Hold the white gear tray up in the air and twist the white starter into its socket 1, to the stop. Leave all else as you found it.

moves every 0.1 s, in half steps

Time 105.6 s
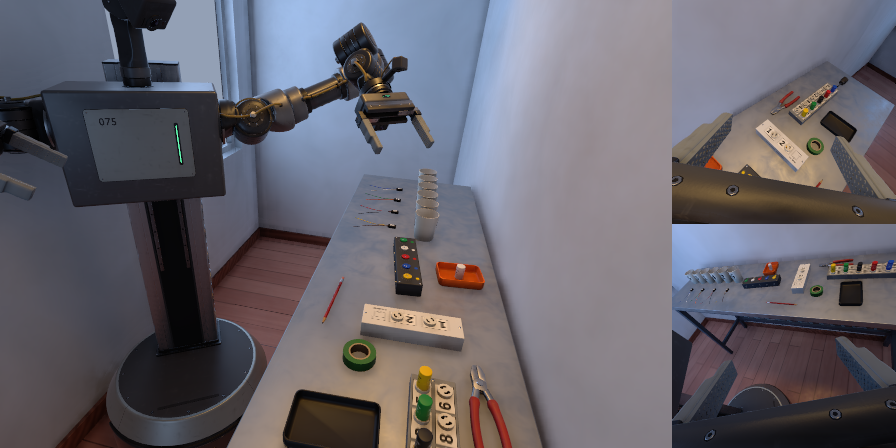C526 R394552387580555523523507403110e284546378 L536546433537554424409503458110e527521542

hold
B504500504
B513500515
B525501530
L505504496 B536501544
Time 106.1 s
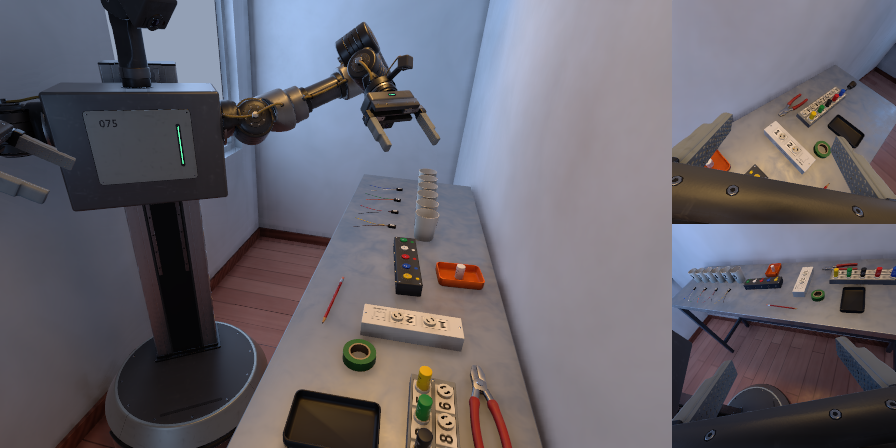C526 R403552382579555528529507405110e292546368 L542546437542554427412503452110e527521544

R509504494 B546502555
B554503564
L504502500 B559504570
B560504570
B559504569
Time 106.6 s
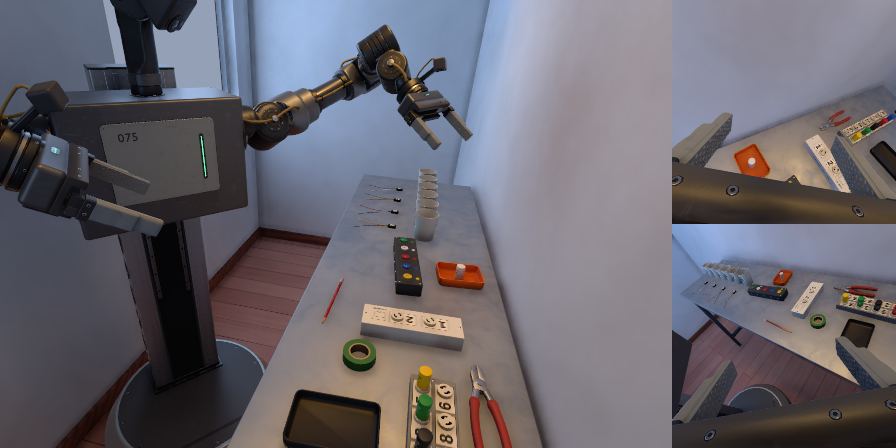C526 R442552365570555545550507414110e340546325 L565547450557554438425503434110e525522553

B556503565
B549503557
L496498502 B540502547
B530501535
L494496501 B517501519
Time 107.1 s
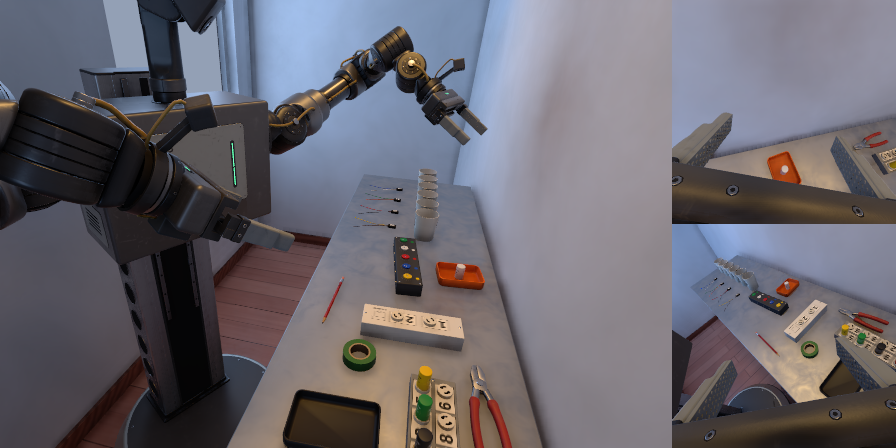C526 R480552358559555559567507426110e386546298 L583547467568555451440502420110e522522559

hold
R492496502 L493496500
L494496501
R498500499
hold
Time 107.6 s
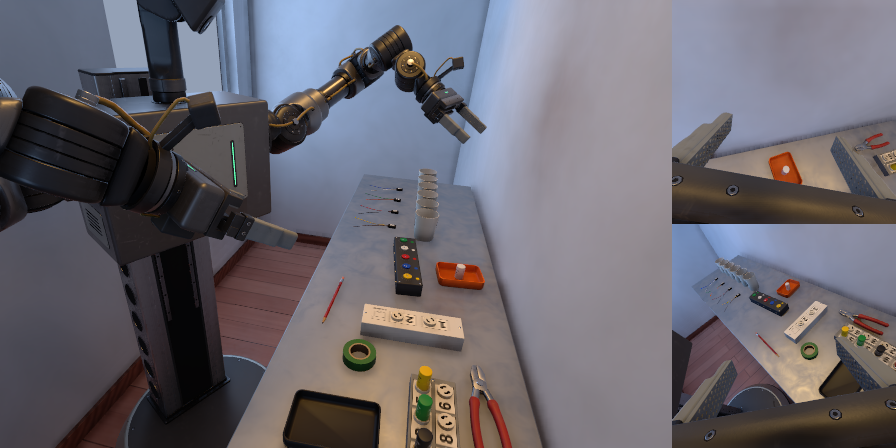C526 R480552358559555559567507426110e389546297 L583546467569554451441503419110e522521559

hold
hold
hold
hold
hold
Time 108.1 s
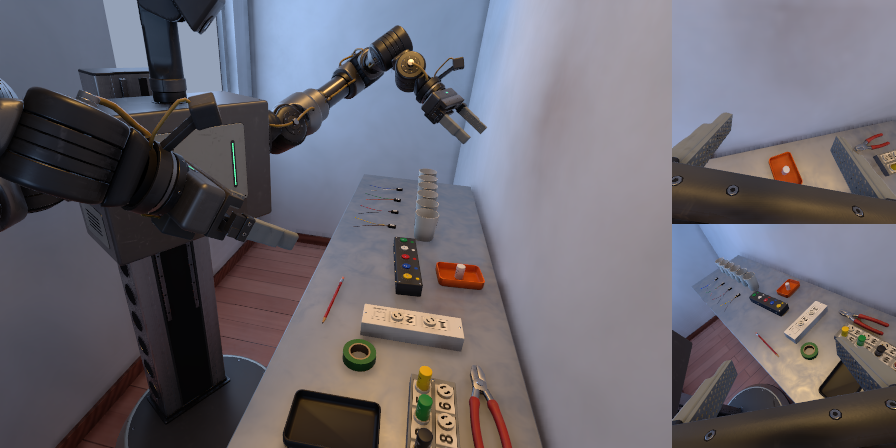C526 R480552358559555559567507426110e389546297 L583546467569554451441503419110e522521559

R514514511498506503476 L502518494499496509460
R530528524496512510500 L501536487497490519460
R542538534495514511500 L504550483497486527460
R549544538494518513500 L506556483498484529460
R551546542494520513500 L505558482497482531460
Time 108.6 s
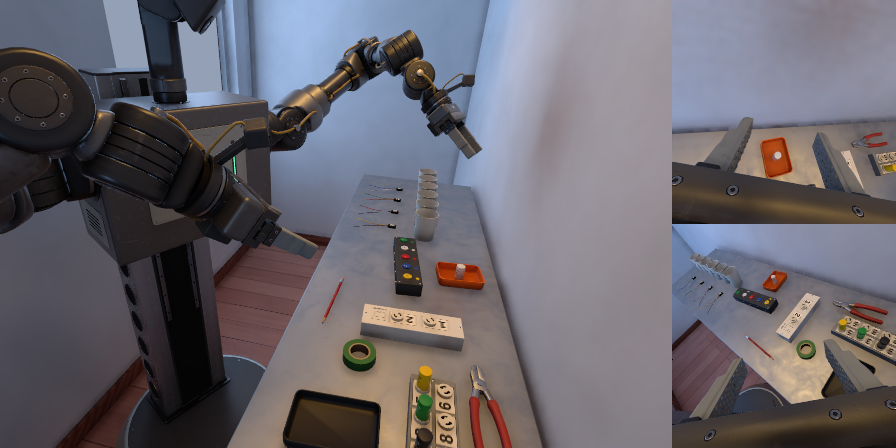C526 R490561366561563549556510418086e401545299 L584558463561567458451489413060e524513553

R551544542494520513500 L503556481497482531473
R550546541494522513500 L502556482498482529500
R551546542494522510500 L500556481499482528500
R552548541494522510500 L502556482499480528500
R552546541494522510500e578474545 L502556482501478529500
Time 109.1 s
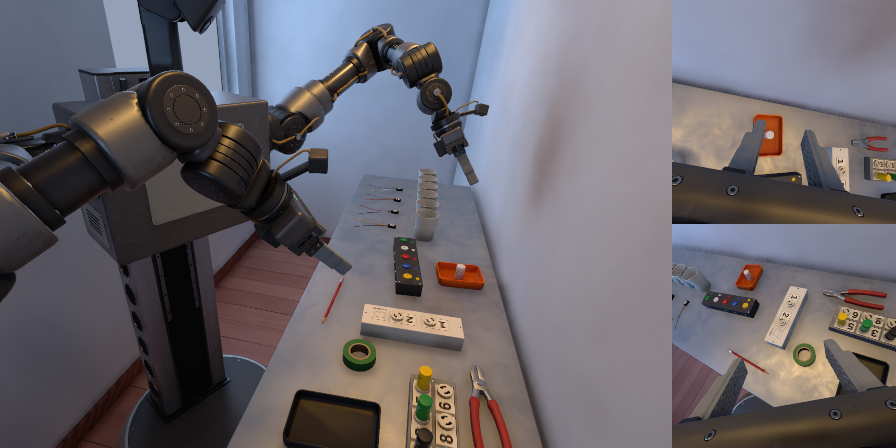C526 R502573376561571535540511409086e424542307 L584572459549580466470478407040e531505540

R551546542495524508500e573464549 L503556481502478527500
R551546542496524507500e573472553 L502556482502478527500
R550546541494524506500e576478563 L499556483502478527500
R551546539494524506500e571474567 L501556484503476525500
R551546539494524506500e570476573 L501556484505476525500
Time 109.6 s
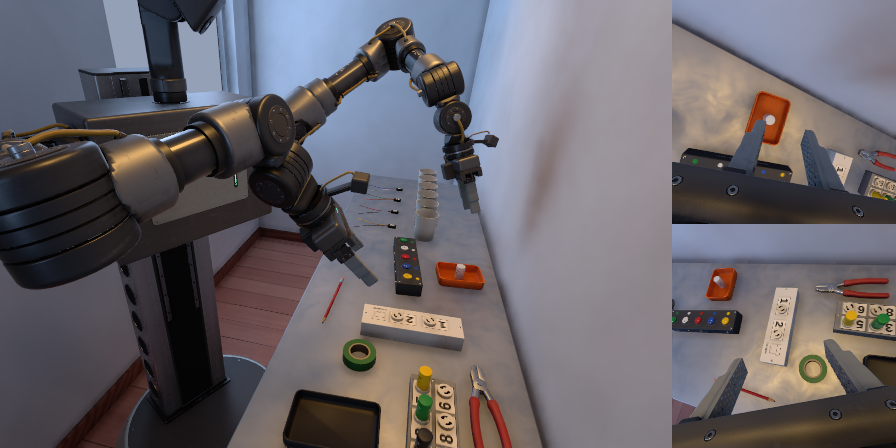C526 R518587388562577516516508402086e444535323 L585589453531592478500477403040e539502523

R549548538494524506500e569490577 L500554486505476525500
R546552539493524503500e564488581 L499556487507476523500
R544552535494524501500e556494579 L500556488508476521500
R541556533494522501500e553512577 L499556490508474521500
R537564528494522501500e548526573 L496556491509474523500
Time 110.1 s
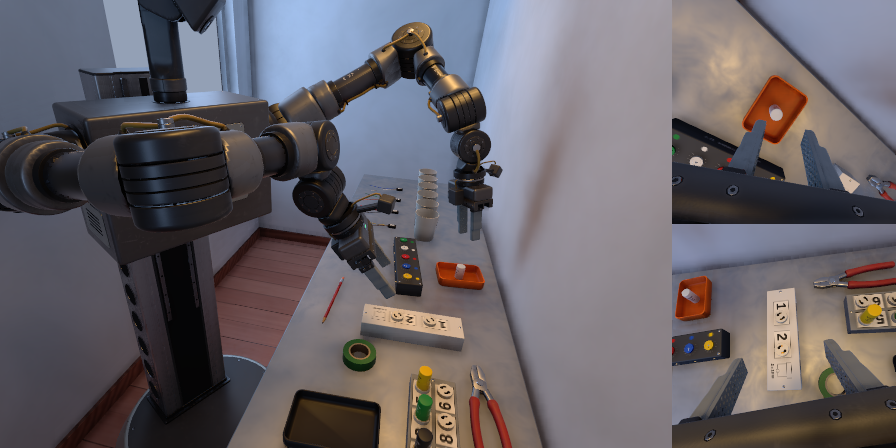C526 R530602398561579499494503400086e460534344 L585605450514599490528487405040e548505506

R528568520496520500500 L495556492510474521500
R516566512497516498500 L498552496510476518500
R507558507498512499500 L498542496509480515500
R505544503498508499500 L497532498507484512500
R503524502 L497518498503492507500
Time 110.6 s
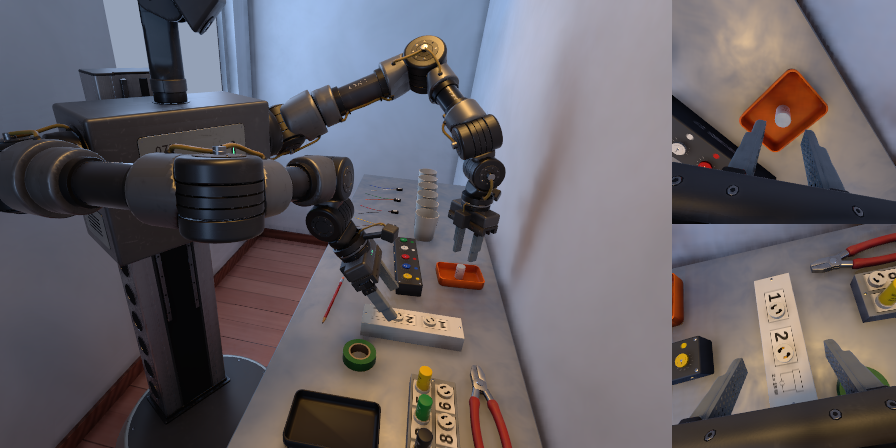C526 R534617401561579489482500402086e468543356 L584617449500600500546500411040e553512493

hold
L499500502500500500500
hold
hold
hold
R506522499 L500520500
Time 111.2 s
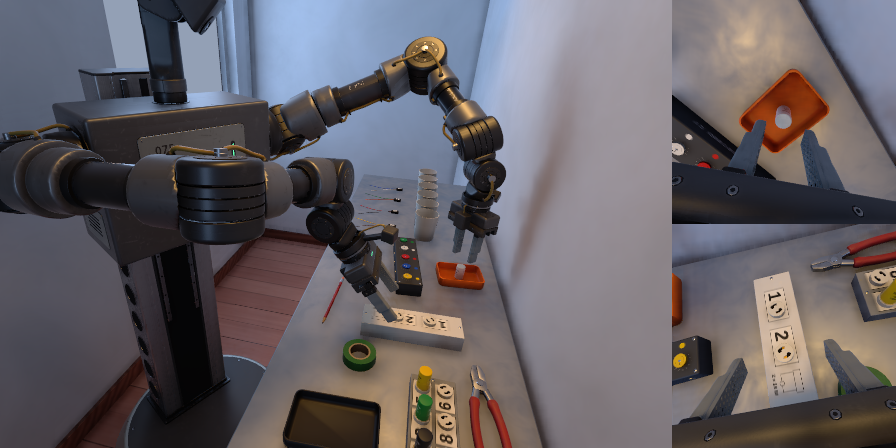C526 R534617401561579489482500402086e468544356 L584617449500600500546500411040e554513493

R512546500499502502500 L499540502
R509556501 L501546503
R504554500 L502542501
R500540500 L500532500
R498528499 L498520499
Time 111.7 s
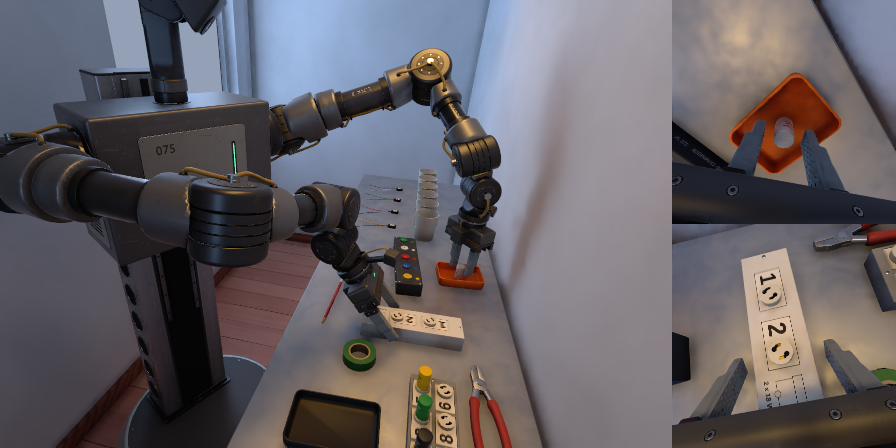C526 R536630401560579488481499402086e469553357 L584628449500600500546500411040e556519491

L498510499
R500504500
hold
R498500499500500500460 L500498500500500500460
R498500499500500500460
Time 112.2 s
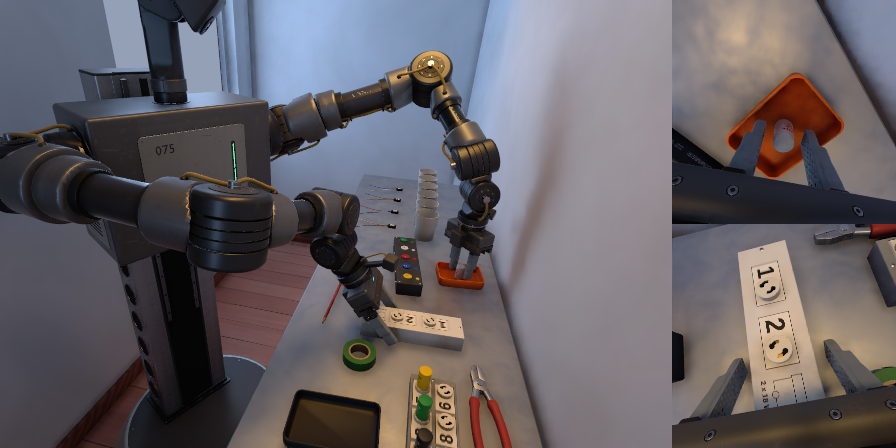C526 R536632401560579488481499402086e469554357 L584629449500600500546500411035e557520491

R498500499500500500460
hold
R500498500500500500460
R500498500500500500460
R500500500500500500490
R500500500500500500490
R500500500500500500490
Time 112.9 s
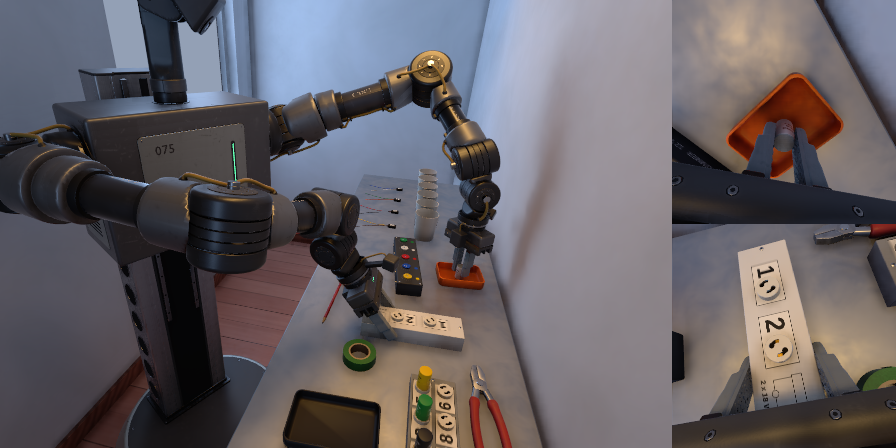C526 R536632401560579488482500402060e469554357 L584629449500600500546500411019e557520491

hold
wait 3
R500474500 L498474499497500501500
R500446500 L499446497492500502500
R500416500 L496416495487502501500
R497400498497498501500 L491402492486502500500
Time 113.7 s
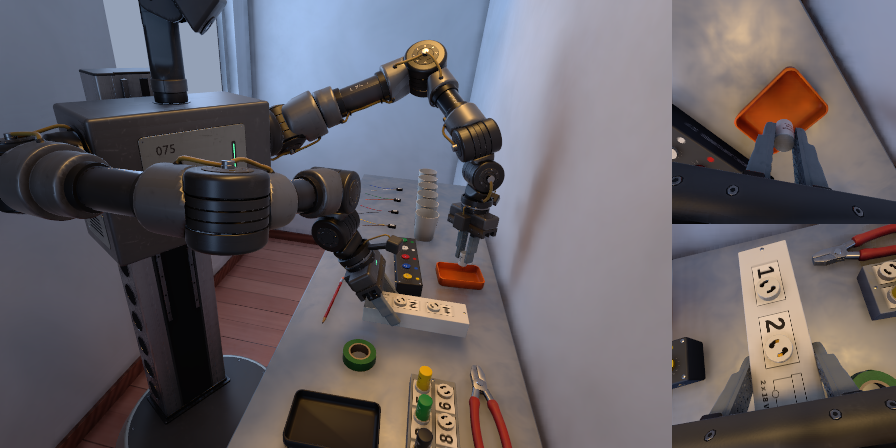C526 R536619401559580489482499402060e469548357 L584616448499600493546494411019e554514496

R492400490489490502500e491412504 L483398475481502497500
R489416481480484506500e486400510 L471408456476502489500
R487438475475480510500e485416512 L461420439473502483500
R486456474474478512500e486440507 L454432428472502480500
R485470471474478512500e486448510 L448440422473502483500
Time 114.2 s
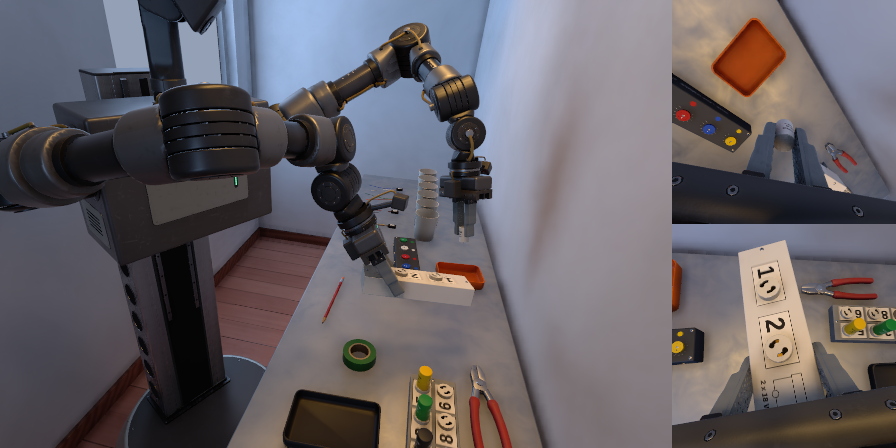C526 R533601395555582483500479402060e465526359 L575593434512595470542468415019e547505509

R487476473476478511500e486446515 L443446418475504491500
R486480474475478513500e488456511 L438452415479506503500
R486482474475478513500e490468508 L434458418483508515500
R486484474477478514500e491474506 L430466417486510526500
R486484474478478512500e491476506 L430478417488510530500
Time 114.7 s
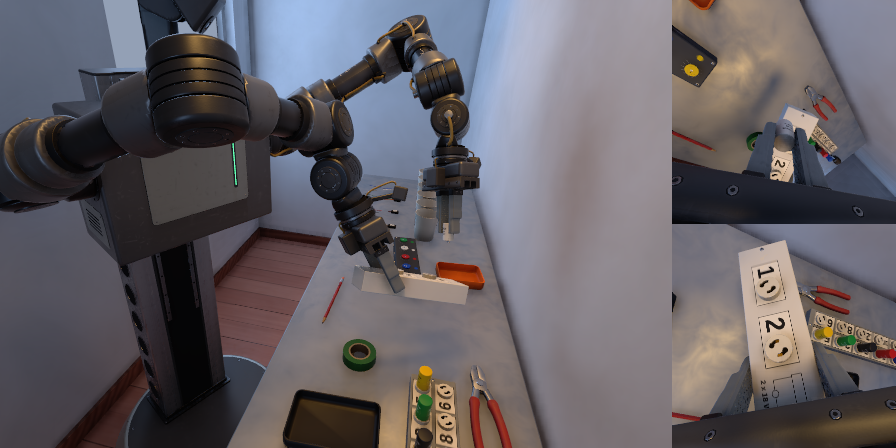C526 R530597389549584476522461410060e462516361 L559583414503590456540458419019e546501504

R488486478481482511500e492480505 L435498420487508527500
R492488483487486509500e493486503 L444522428487508520500
R495492492492492505500 L462532447490504512500
L478532467494502506500
L491520485
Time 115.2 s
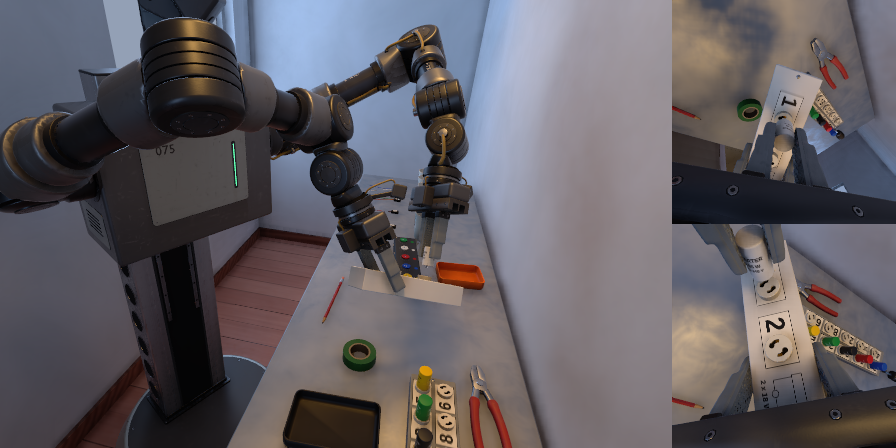C526 R528595385545584472534454418060e461513362 L546588397486584448542458420019e550506493

hold
hold
R500498500
L498500499
L498506499499500502500
L498510496498500503500
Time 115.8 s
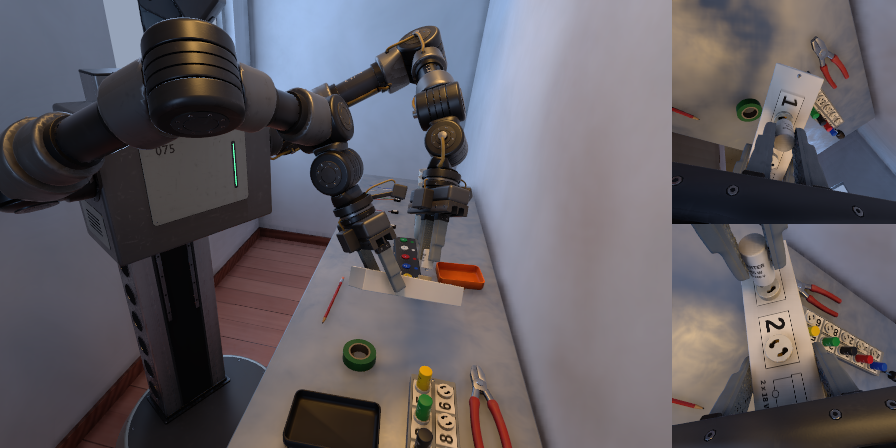C526 R528595385546584472534454418060e461513362 L546589397486584448543458420019e551507492

L498508496
L498504496
L496504495
L496504495
L498506496
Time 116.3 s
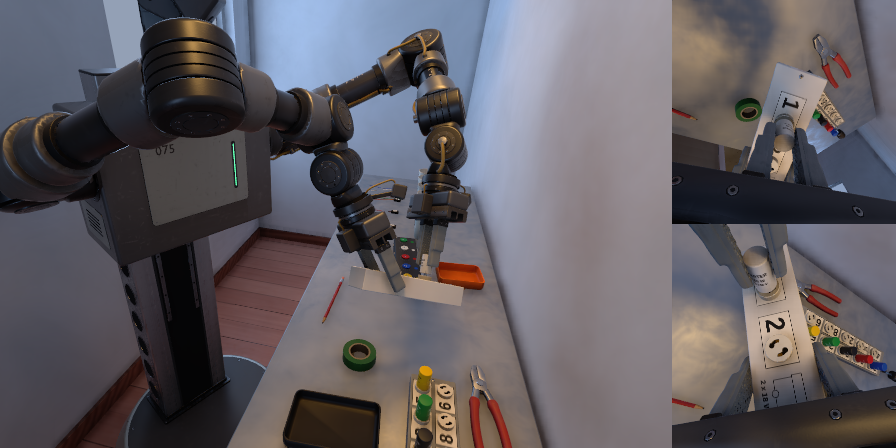C526 R528595385546584472534454418060e461513362 L545590395485584447543457420019e552508491

L498506496
hold
hold
R499496502499500497500
hold
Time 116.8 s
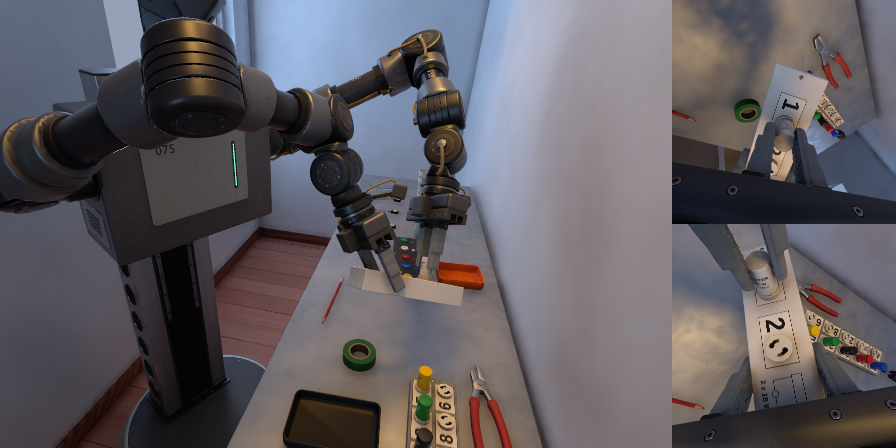C526 R528595385546584472534454418060e461513362 L545591395485583447543457421019e552509491

hold
R500498500 L500500500498518489500
L500500500493538477500
L498500499491554466500
L497500501488564459500e498496499
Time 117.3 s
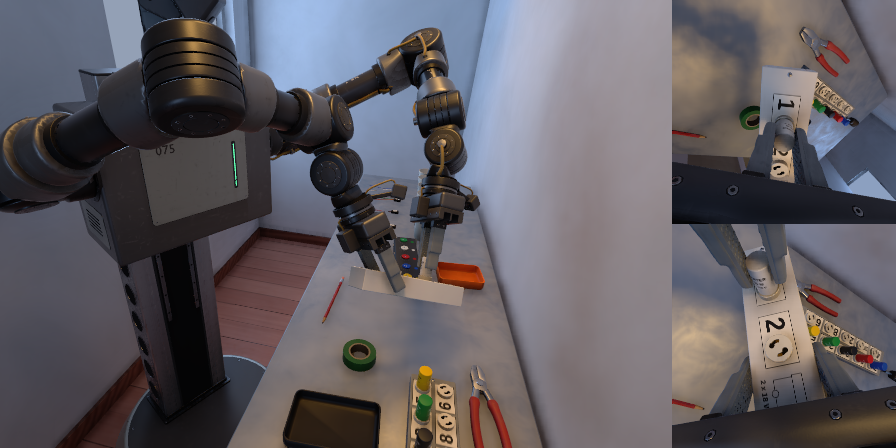C526 R528595385546584472534454418060e461513362 L545591395485583447516449415019e551507490

L499500502487570456500
L499500502489568457500
L500500500490560463500
L498500499492552469500
L498498499495540475500
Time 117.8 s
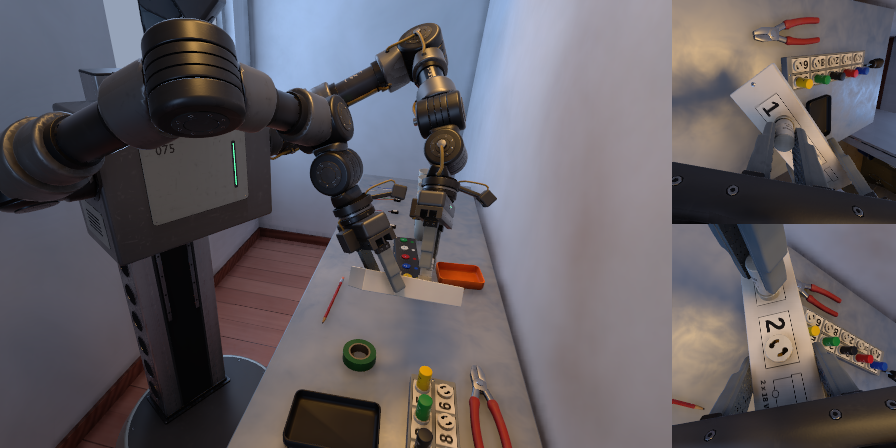C526 R528596385546584472534454418060e461513362 L545591395485583447449447432019e550506489

L499498502495528482500
L498498503496514491500
R499498502500498500500 L500496504499506497500
hold
hold
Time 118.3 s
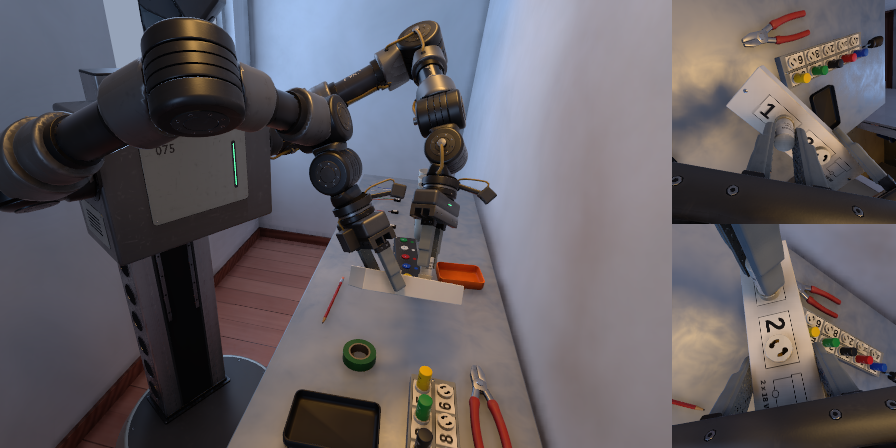C526 R528595385546584472534454418060e461513362 L545591395485584447437451440019e550505489

hold
R498498499 L500498500498500499520
hold
hold
hold
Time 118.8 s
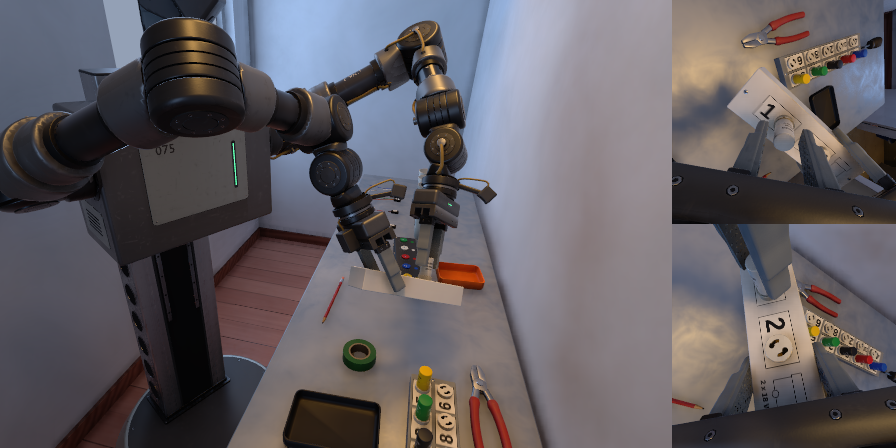C526 R528595385546584472534454418060e461513362 L545591395485583447437450440040e550505489

hold
hold
L500488507
L504468519
L509452539
L509442560503498499500
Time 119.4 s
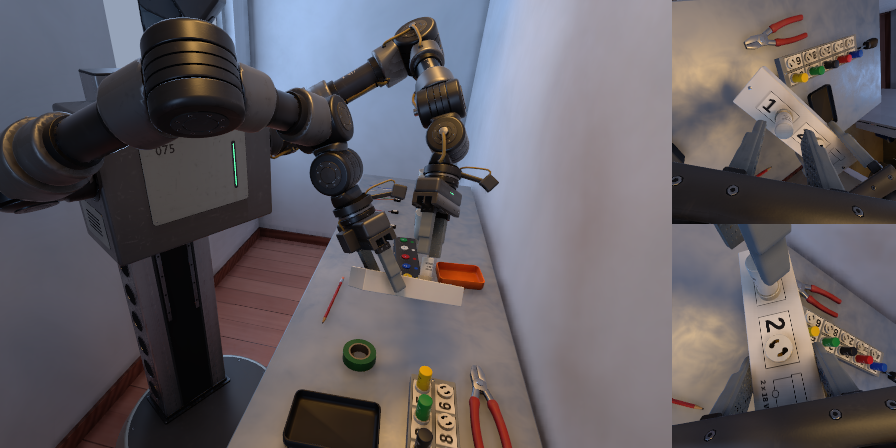C526 R528595385546584472534454418060e461513362 L546586398485583447437450440039e548502495

R501500506503504495500 L509446579506494499500
R504504512511510490500 L507462593508492498500e475492588
R509508520518516487500 L506476601511490498500
R512510522520520487500 L506486601511488498500
R513514525523522486500 L505490593509490496500
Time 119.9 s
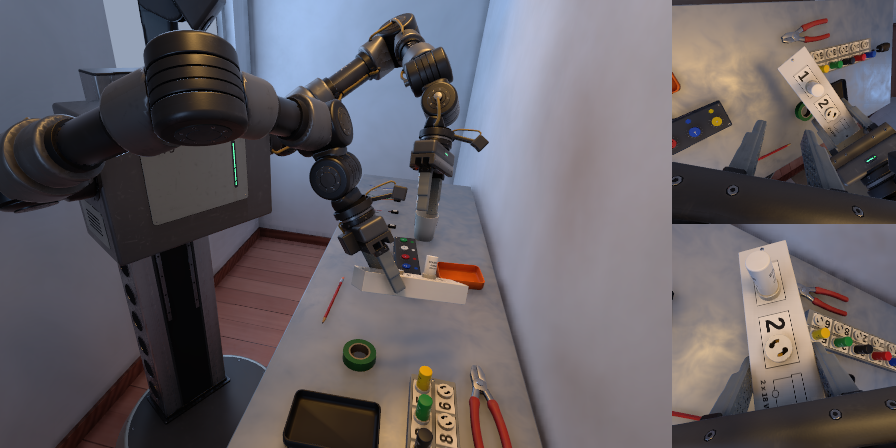C526 R529597388549584475524460412060e462516361 L549576421490586451440455433039e540500519

R513512527524522485500 L504492576508492498500
R513514527524522485500 L501494550506494499500
R513516525524522485500 L500500522
R513520525526522486500 L500502504503500499500
R513526525526522486500 L500500500
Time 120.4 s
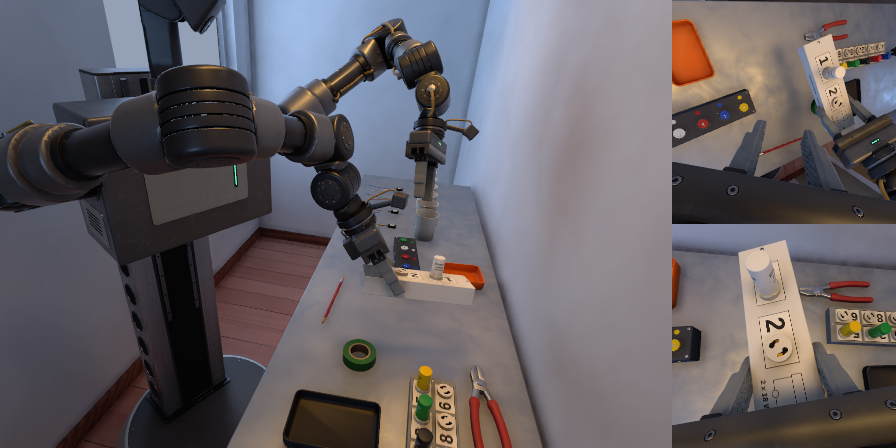C526 R534602396556581483497482402060e465523360 L550574435494588454443459429039e537502529

R513542525525520487500
R510564525524518489500
R507580519518514490500
R503590507
R499582502
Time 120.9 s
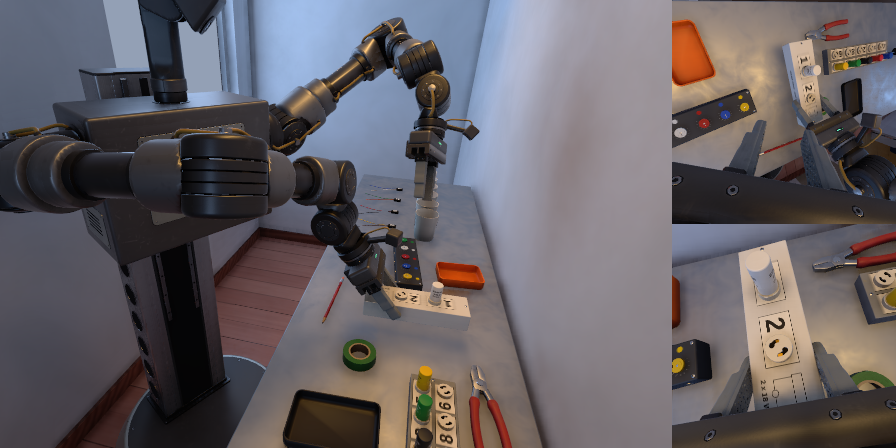C526 R536621401560579489482500402060e469541359 L550574436494589454443459428039e536502528

R497564501e508544505
R497540501e504522505
R498520499
R498508499
hold
